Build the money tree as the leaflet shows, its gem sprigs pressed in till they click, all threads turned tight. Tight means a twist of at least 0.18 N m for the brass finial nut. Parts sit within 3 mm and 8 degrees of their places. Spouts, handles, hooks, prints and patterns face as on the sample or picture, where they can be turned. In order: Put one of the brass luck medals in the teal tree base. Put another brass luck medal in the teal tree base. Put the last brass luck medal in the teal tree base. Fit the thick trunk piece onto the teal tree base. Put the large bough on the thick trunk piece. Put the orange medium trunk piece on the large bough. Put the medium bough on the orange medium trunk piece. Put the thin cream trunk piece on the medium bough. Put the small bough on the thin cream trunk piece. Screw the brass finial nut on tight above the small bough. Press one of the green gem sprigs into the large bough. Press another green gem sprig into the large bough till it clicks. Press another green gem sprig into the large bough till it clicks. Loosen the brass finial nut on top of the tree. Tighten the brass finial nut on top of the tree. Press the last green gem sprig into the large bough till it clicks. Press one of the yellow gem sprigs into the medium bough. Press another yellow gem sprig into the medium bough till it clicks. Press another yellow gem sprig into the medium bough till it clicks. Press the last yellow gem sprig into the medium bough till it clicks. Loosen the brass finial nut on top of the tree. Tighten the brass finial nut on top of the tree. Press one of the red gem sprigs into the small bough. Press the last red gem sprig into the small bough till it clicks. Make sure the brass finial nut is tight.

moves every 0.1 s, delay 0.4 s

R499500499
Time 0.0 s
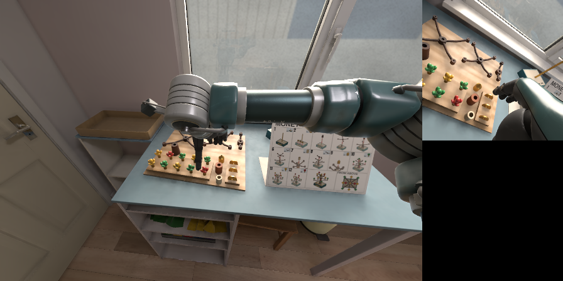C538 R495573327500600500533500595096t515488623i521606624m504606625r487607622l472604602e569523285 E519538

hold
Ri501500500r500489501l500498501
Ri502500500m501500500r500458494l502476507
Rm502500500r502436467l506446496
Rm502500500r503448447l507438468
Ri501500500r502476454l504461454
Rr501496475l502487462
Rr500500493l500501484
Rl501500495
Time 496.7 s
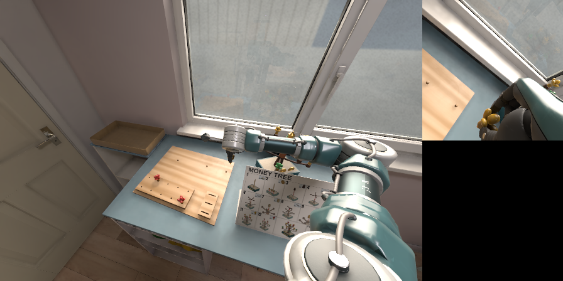C540 R525618359503600501528499596011t516527624i515562626m507544563r490543556l478542551e593568308 E470540

R553489501500506500500e519482463
R553489500500505500500
R553490500500505500500
R553491500500506499500
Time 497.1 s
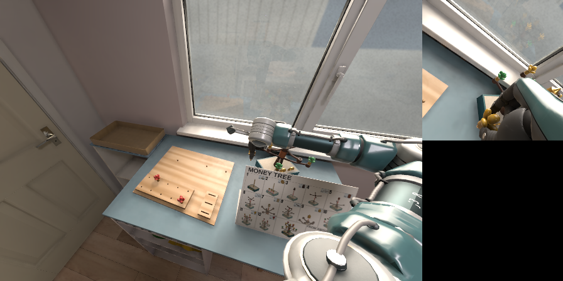C540 R548613360502600499537500593011t516527624i515562626m507545563r490543556l478542551e605558293 E470540

R553491501500506499500
R553493501500505500500
R553496500501504500500t499506499r500499501
R551500500501504500500t499507498i501493497
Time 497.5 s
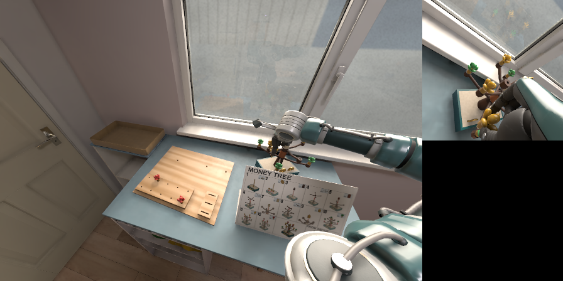C540 R571609361502600499544500590011t516527624i515562626m507545563r490543556l478542551e612550277 E470540

R537506500500504500500e502500491
R521511500t500509497i501491497r500501499
R507509500500501499500t501511497i502490497m500500499
R501503499t501506499i501494499
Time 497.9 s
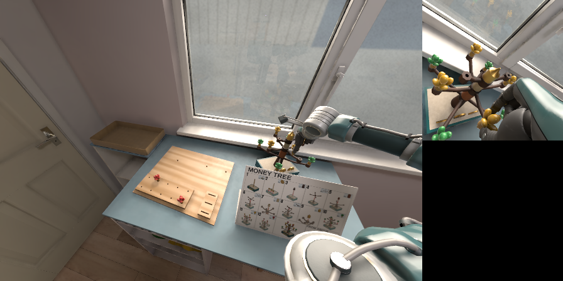C540 R594607362502600499550500586011t516527624i515562626m507545563r490543556l478542551e614545266 E470540

R498500499
hold
Rm500500501
hold
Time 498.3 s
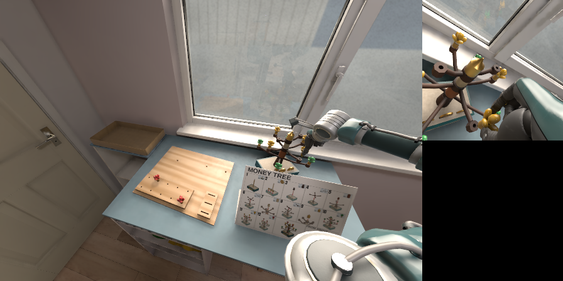C540 R603611362502600499553500585011t515527624i516562625m507545563r490543556l478542551e615545263 E470540

hold
R497499500
hold
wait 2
R500502498504502500500
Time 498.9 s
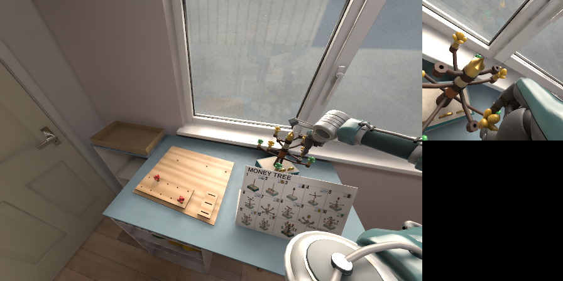C540 R603611362502600499553500585011t515527624i516562625m507545563r490543556l478542551e615545264 E470540

R501505497507504500500
R501505497505503500500
R500504498
R499502500
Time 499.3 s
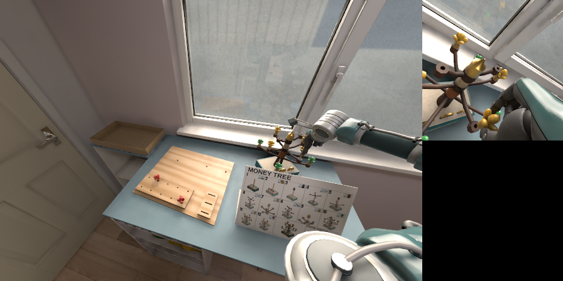C540 R603611363502600499553500585011t515527624i516562625m507545563r490543556l478542551e615545264 E470540

hold
hold
hold
R499500499
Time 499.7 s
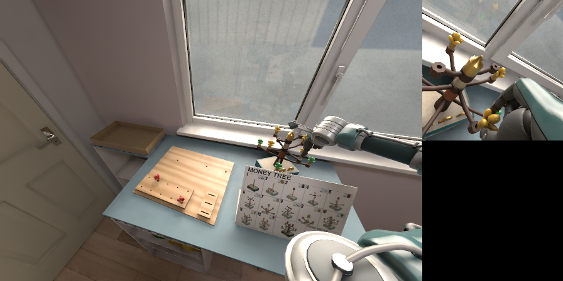C540 R603613362502600505557495582011t515527624i516562625m507545563r490543556l478542551e615545263 E470540

R499501499
R499502499
R499502499
R499502499
hold
